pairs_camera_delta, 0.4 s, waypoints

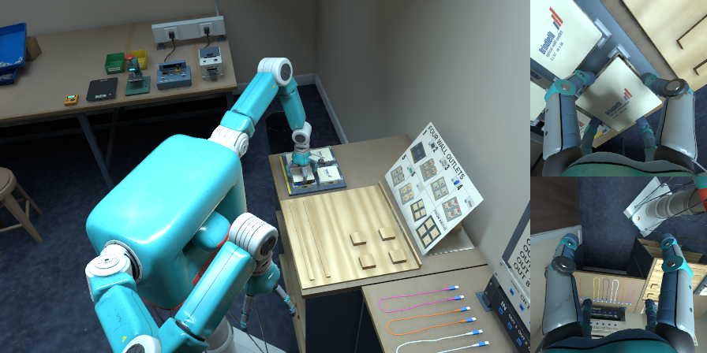R -8 263 967, 6 72 69, 47 -63 62, 126, tips 0 -73 123, 72 0 123, 0 72 123, -72 0 123. L 153 -14 1868, 6 72 69, 16 68 -72, 82, tips 0 48 123, 48 0 123, 0 -48 123, -47 0 123. Base. Camera 2170, -7 -72 -69

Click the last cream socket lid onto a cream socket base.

R: position x=+0 y=+0 z=+0 | L: position x=+0 y=+8 z=+5 rotation rx=-0.3 ry=+0.2 rz=-0.2 grip=-15 thumb thumb_x=+0 thumb_y=-4 thumb_z=+0 index index_x=-6 index_y=+3 index_z=+0 middle middle_x=+1 middle_y=+5 middle_z=+0 ring ring_x=+7 ring_y=+3 ring_z=+0 | base forward=+0 left=+0 turn_left=+0.0
